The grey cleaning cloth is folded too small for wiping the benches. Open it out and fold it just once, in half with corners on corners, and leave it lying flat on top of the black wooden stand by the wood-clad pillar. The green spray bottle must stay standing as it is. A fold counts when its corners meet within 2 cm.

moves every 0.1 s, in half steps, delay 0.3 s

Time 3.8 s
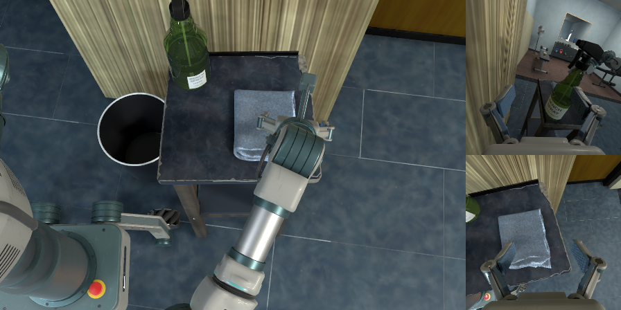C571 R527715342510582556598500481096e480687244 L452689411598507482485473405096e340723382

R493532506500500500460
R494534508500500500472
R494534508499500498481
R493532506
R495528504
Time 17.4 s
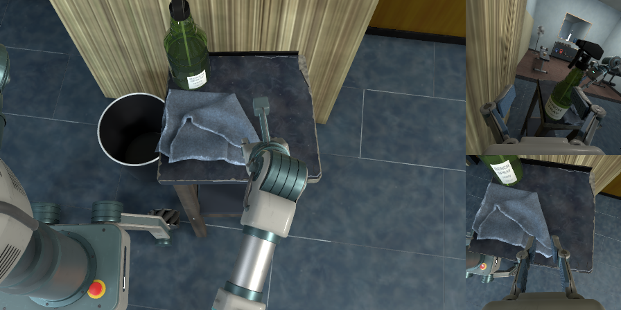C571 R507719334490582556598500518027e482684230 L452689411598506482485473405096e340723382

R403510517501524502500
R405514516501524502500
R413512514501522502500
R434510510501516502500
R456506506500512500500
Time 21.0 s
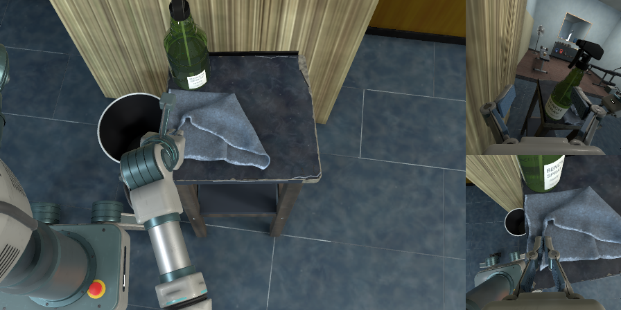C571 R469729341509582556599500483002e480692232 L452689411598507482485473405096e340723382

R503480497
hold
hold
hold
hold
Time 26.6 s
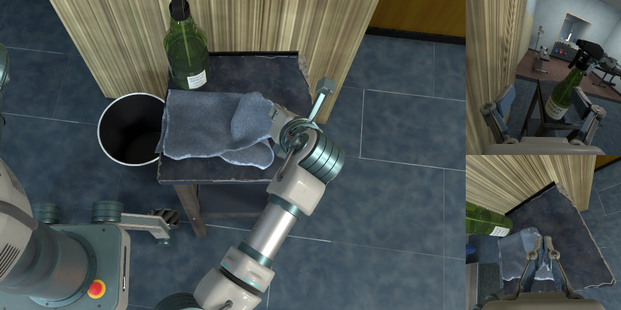C571 R520714348484573566587542474002e479685248 L452689411598507482485473405096e340723382

R515472533502520493500
R520480534502520493500
R520486536500520494500
R520490536500520494500
R519490532500518494500
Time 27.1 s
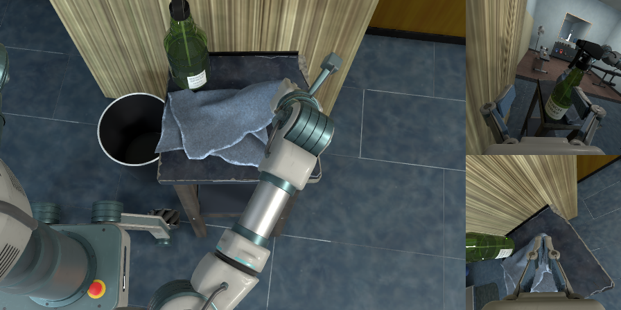C571 R524706357500573569583538459002e479679253 L452689411598507482485473405096e340723382

R515492523500514494500
R508492514501510496500
R504494505
hold
hold
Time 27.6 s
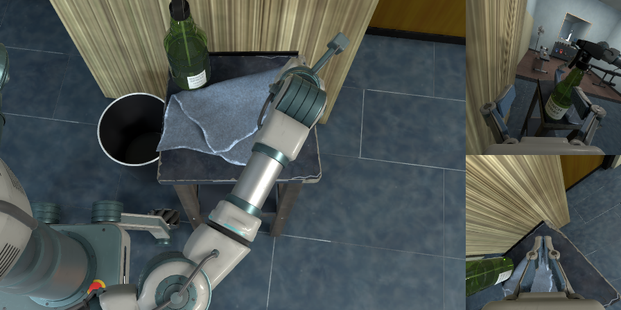C571 R530705365514572568578534447002e476674262 L452689411598507482485473405096e340723382

hold
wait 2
R497498503503502495500
R499498511504506491500
R500498523506512484500
R503498532511516478500
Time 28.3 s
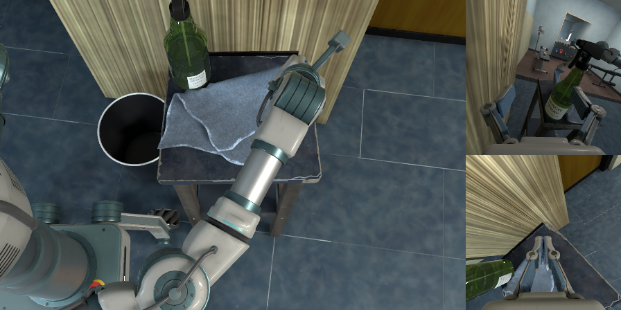C571 R530704366515572568577534446002e476674264 L452689411598507482485473405096e340723382

R504502536511518474500
R505506534511518474500
R508510529511518474500
R510514522512516476500
R508512514509512481500
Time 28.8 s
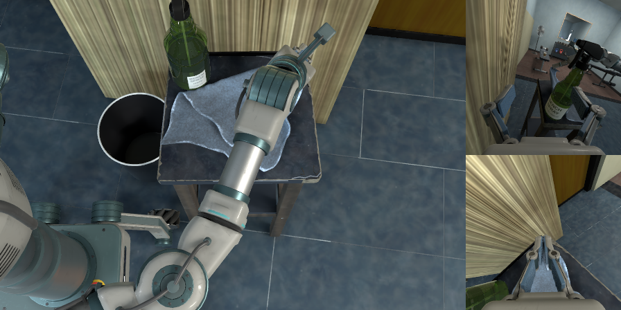C571 R532706374536563569575525439002e475675264 L452689411598507482485473405096e340723382

R506508507506508486500
R501502502
R498498499501502498500
hold
hold
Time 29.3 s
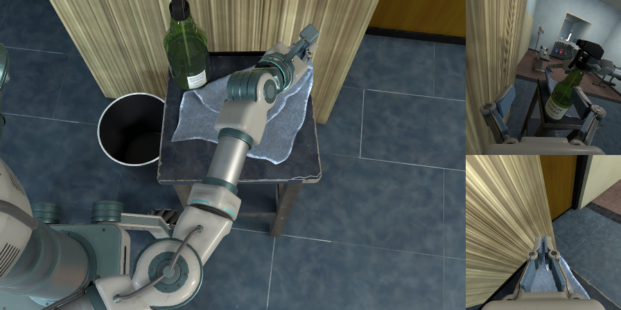C571 R535709379553550569571517432002e473679268 L452689411598507482485473405096e340723382

hold
R499502496501498502500
R500510492499496504500
R500518485498494507500
R502524479498490509500
R501524466497486513500
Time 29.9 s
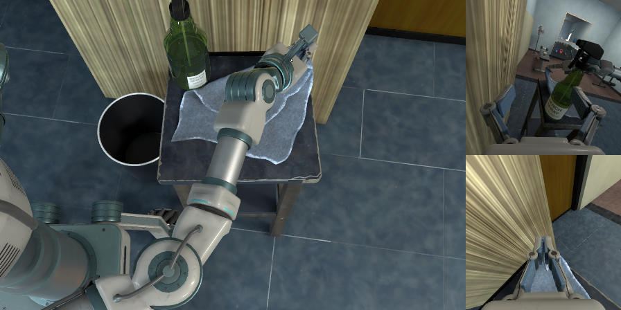C571 R535710379553550569571518432002e473679268 L452689411598507482485473405096e340723382

R501518452496484516500
R498510440495480518500
R494506433495476520500
R491506430496476522500
R487510431496476522500
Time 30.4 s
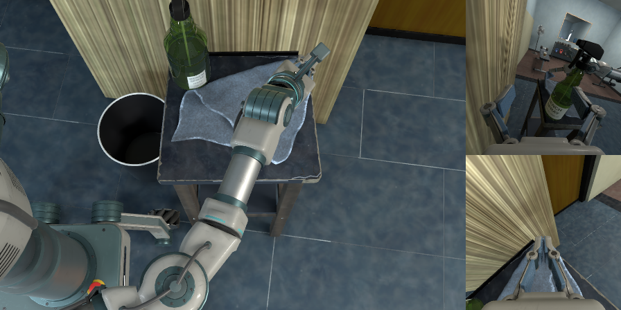C571 R536716372541556572576523439002e476682262 L452689411598507482485473405096e340723382

R484514434496476522500
R481516439495476520500
R483518447496480516500
R486520456496486514500
R487518468497490511500
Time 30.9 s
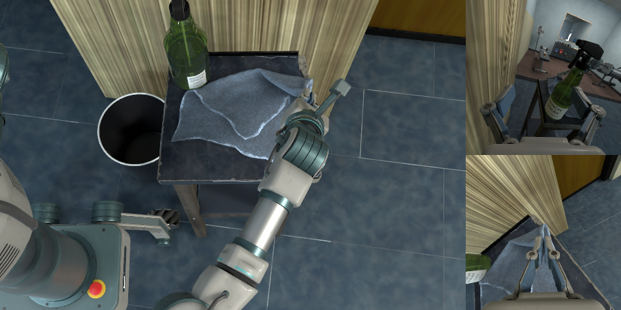C571 R534720355514564575581536454002e479686249 L452689411598507482485473405096e340723382

R490510480498492507500
R493502490
hold
hold
hold
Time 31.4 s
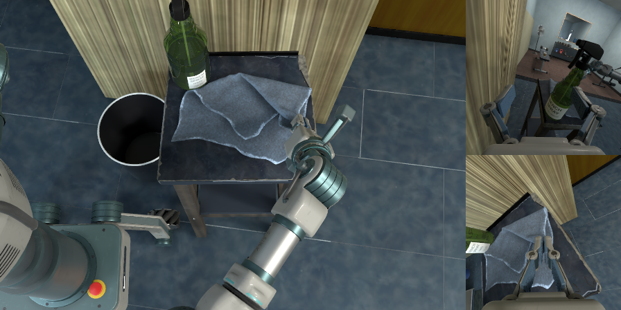C571 R531725345497567574582544464002e479689244 L452689411598507482485473405096e340723382

R498500494
R497504490502500499510
R494508485502500499505
R493508483500500500509
R495500483
R496488485500500500511
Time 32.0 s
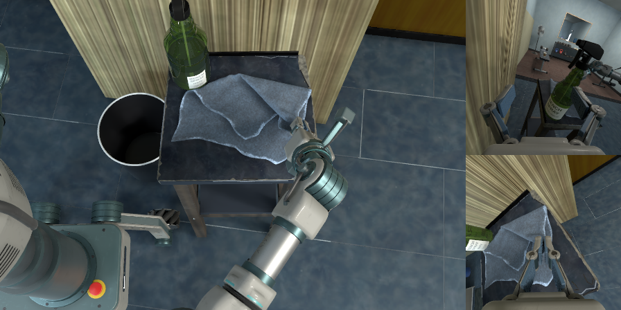C571 R531726344497567574582544464005e479690243 L452689411598507482485473405096e340723382

R498474480
R496460478
R483454482497498497500
R464456489493496491496
R440462502492494486500
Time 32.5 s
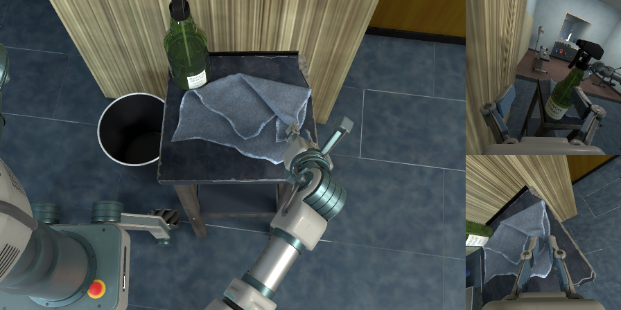C571 R530725340497567574582544464017e480690238 L452689411598507482485473405096e340723382

R419470514489492482494
R408478521486492481500
R407486524484492482500
R408500526486492481500
R409514525487492483497
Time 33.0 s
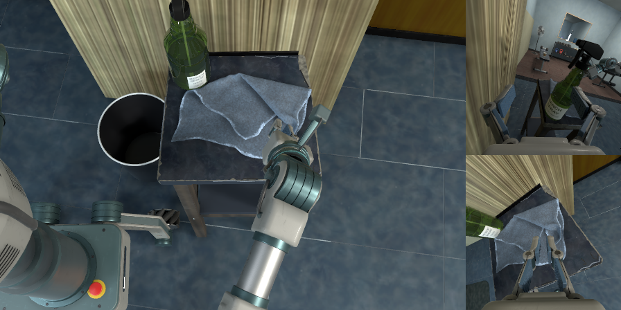C571 R519715339502572570587533464010e482684230 L452689411598507482485473405096e340723382

R411524525489492484500
R411528525490492486495
R415530524490494486500
R423526522490494486500
R440518517493496490500
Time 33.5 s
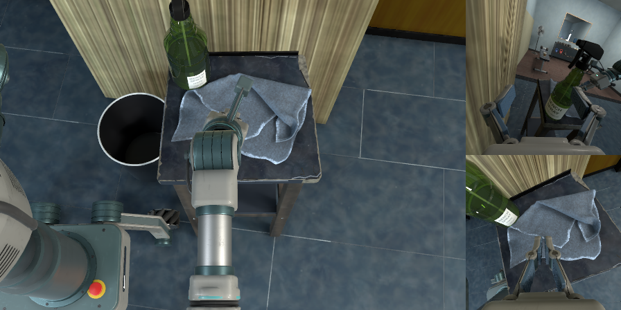C571 R494718346510579561594513467004e483677233 L452689411598507482485473405096e340723382

R459512509494498493500
R478506502
hold
hold
hold
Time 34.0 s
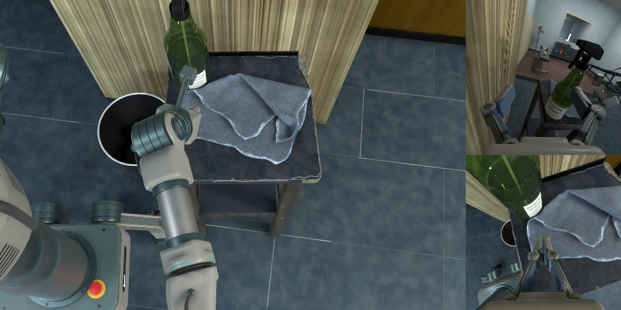C571 R477725352517582555596500471000e482677243 L452689411598507482485473405096e340723382

R499496498
hold
R499496498
hold
R499496498
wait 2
R498510499
R498522499
R498530499
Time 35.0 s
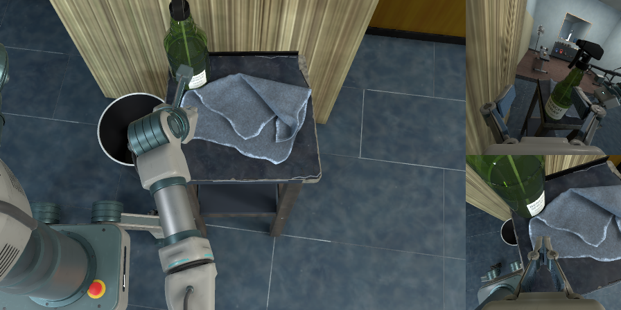C571 R476725352516582555596500471000e482677243 L452689411598507482485473405096e340723382

R498530499
R498520494
R499508488
R500500477
R500500469
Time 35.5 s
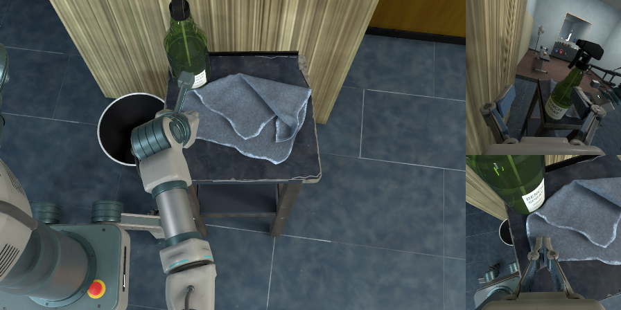C571 R476732352516582555596500471000e481681243 L452689411598507482485473405096e340723382

R501500466
R501498466e505494474
R503490472500498500500e504488478
R509480481500496500510
R527462486500492500500
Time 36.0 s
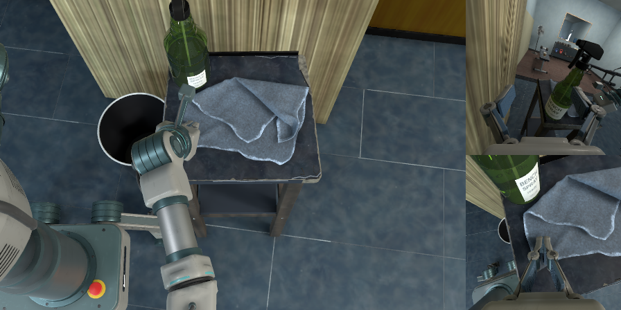C571 R477732346517582555596500471000e482682238 L452689411598507482485473405096e340723382

R546452487498486501516
R561450489500482500500
R571460493500480500507
R577480501500482500500
R581498506500484500503
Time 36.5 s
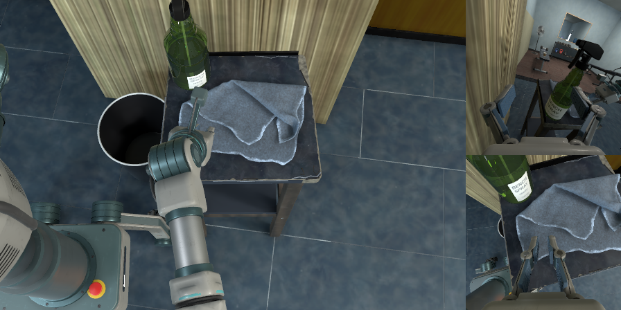C571 R485724341512582556598500479017e483676232 L452689411598507482485473405096e340723382

R567506508502486499500
R547504505501490498500
R523502502499494498500
hold
hold
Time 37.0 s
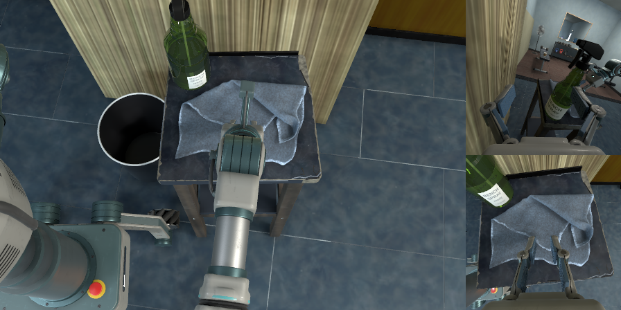C571 R504722342503582557600501494026e483676233 L452689411598507482485473405096e340723382

hold
R498512494
R498528492
R498536492
R498534494
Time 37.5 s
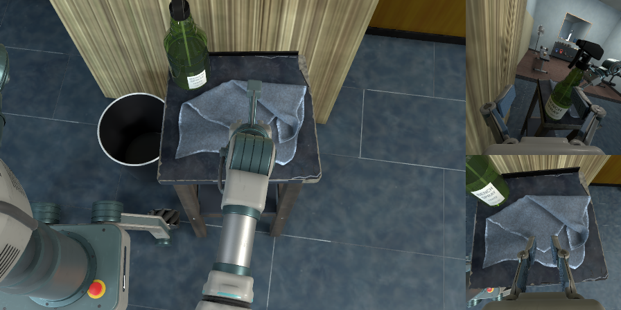C571 R506722343503582557600500495026e483677235 L452689411598507482485473405096e340723382

R499526496
R497514497
R498504499
R498504499
hold
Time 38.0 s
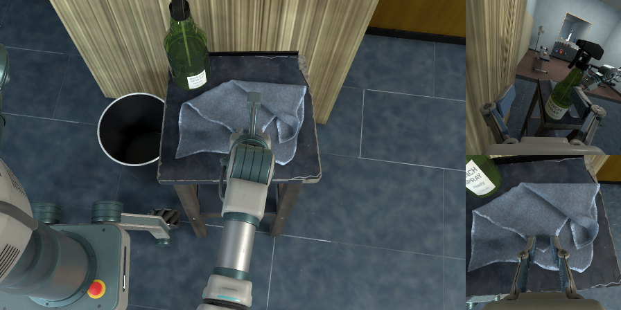C571 R506731342503582557600500495026e482682234 L452689411598507482485473405096e340723382

R498504499500500500500
R498502499
R497498497
R497494497500500500490
hold
R498494499500500500490
R498496501500500500492
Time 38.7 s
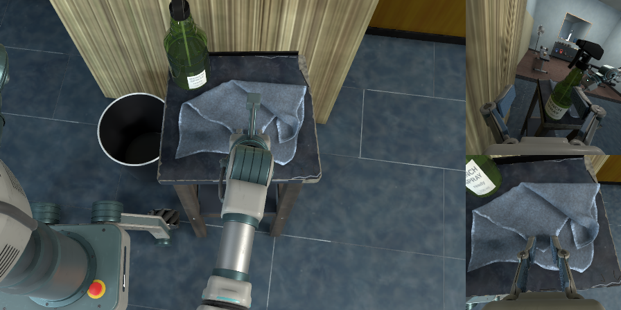C571 R506731341503582557600500495026e482682233 L452689411598507482485473405096e340723382

R499496502500500500493
R499496502
R499496502500500500495
R496492501
R496488499
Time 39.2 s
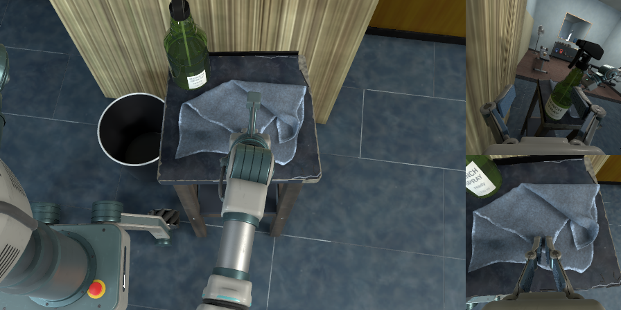C571 R506731342503582557600500495006e482682234 L452689411598507482485473405096e340723382

R492476500
R487464504
R485462506
R487470504
R490482501
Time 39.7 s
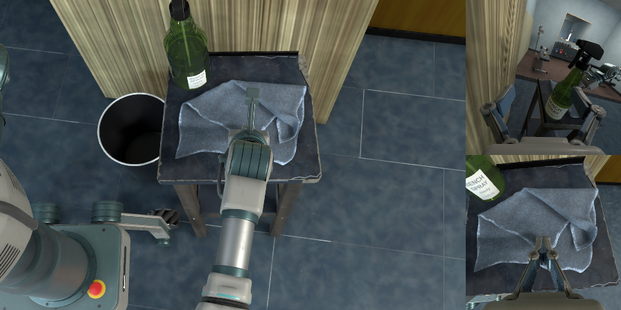C571 R505728343503582557600500495000e482681234 L452689411598507482485473405096e340723382

hold
hold
R499496498
R499498498500500500512
R501504496
R504510493500500500529
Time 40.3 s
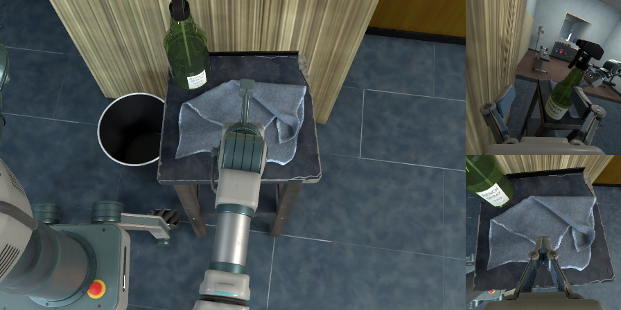C571 R503723344503582557600500495000e483677235 L452689411598507482485473405096e340723382

R510516491
R510520491500500500515
R506522492
R502520493
R499516496
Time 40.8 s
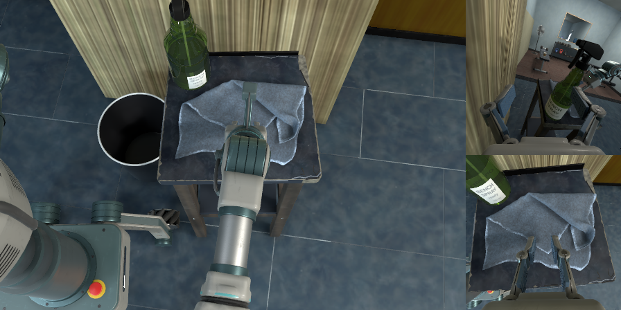C571 R505725343502582557600500495030e482679234 L452689411598507482485473405096e340723382

R498512499
R498504499
hold
R498498499502500499490
R498498499
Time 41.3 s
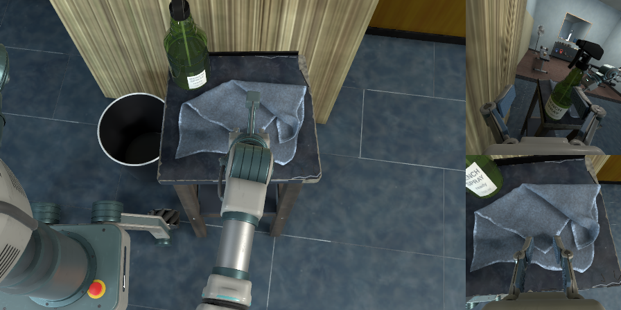C571 R506731342502582557600500495036e482682234 L452689411598507482485473405096e340723382

hold
hold
R499498498500500500490
R499498498500500500490
R498498501500500500491
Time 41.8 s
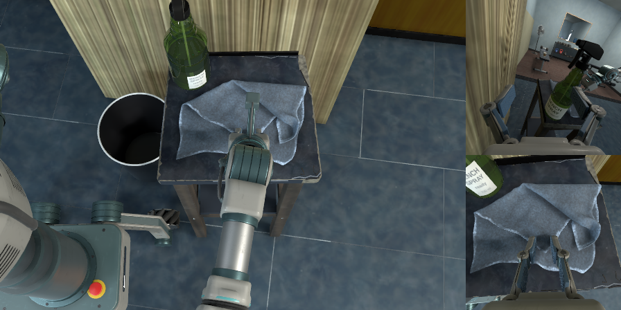C571 R506731342502582558600500495026e482682234 L452689411598507482485473405096e340723382

R498498501499500498505
R498498499499500498492
R498496499500500500491
R500496500500500500490
R499498502500500500495
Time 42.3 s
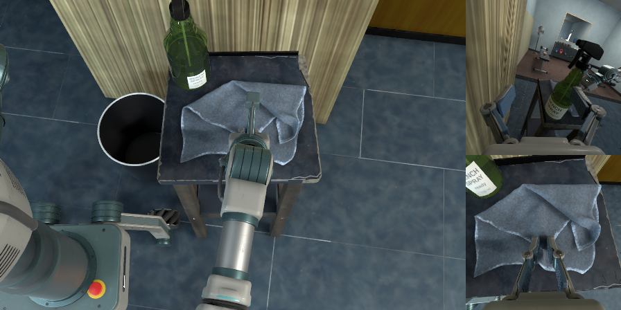C571 R506731342503582557600500495018e482682234 L452689411598507482485473405096e340723382

R498496501500500500495
R498494499500500500495
R496488499
R490476503
R487464504
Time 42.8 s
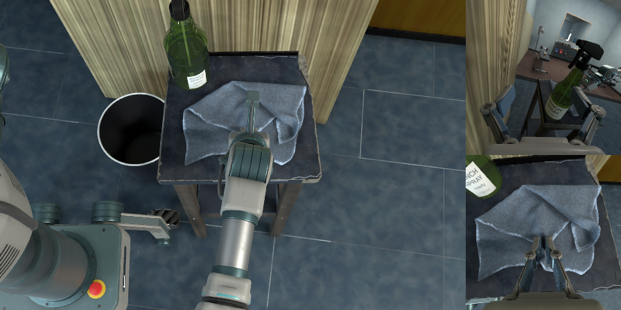C571 R506731342503582557600500495005e482682234 L452689411598507482485473405096e340723382

R485462504500500500490
R487468504
R490482503
hold
R499496498
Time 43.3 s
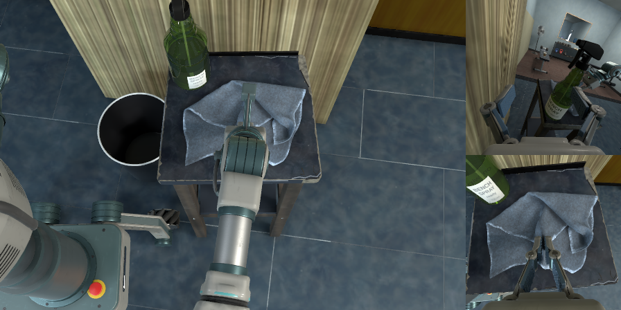C571 R504725343503582557600500495004e482679235 L452689411598507482485473405096e340723382

hold
hold
R503506495
R508518492
R512526490
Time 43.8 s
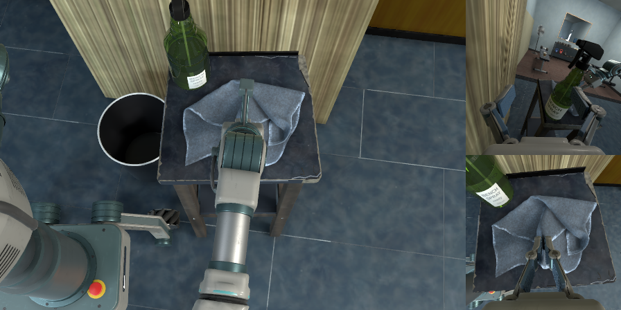C571 R503723344502582557600500495004e482678235 L452689411598507482485473405096e340723382

R512528490
R507524494
R501516498500500500511
R498508499
hold
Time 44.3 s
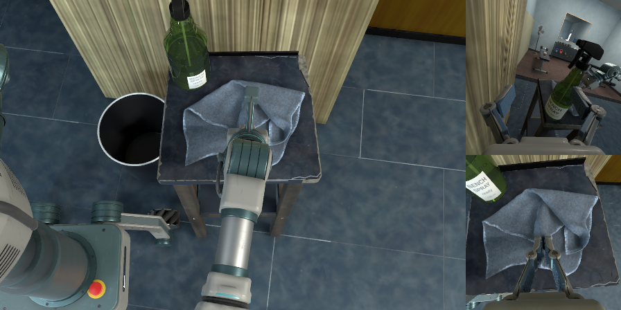C571 R505729342502582557600500495004e482681234 L452689411598507482485473405096e340723382

hold
R499498498499500498513
hold
hold
R498496499
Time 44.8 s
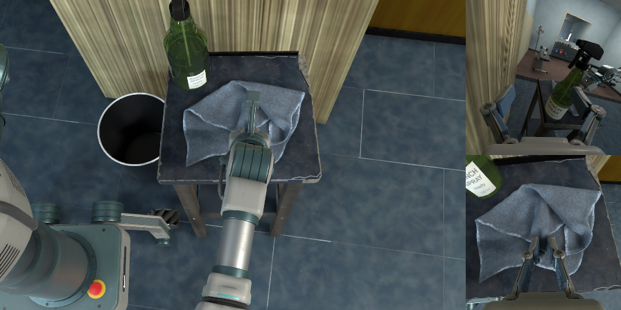C571 R506731342502582557600501495015e482682234 L452689411598507482485473405096e340723382

R498496499502500499512
R498498499
R498498499500500500500
hold
R499498498500500500511
